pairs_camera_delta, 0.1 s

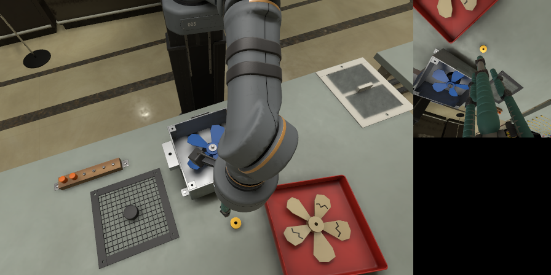R 67 148 531, 3 49 87, 24 84 -48, 44. Base. Camera 687, -4 -50 -86

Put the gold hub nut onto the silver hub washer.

position x=+8 y=+38 z=+29 rotation rx=-0.8 ry=+0.6 rz=+0.0 | base forward=+0 left=+0 turn_left=+0.0
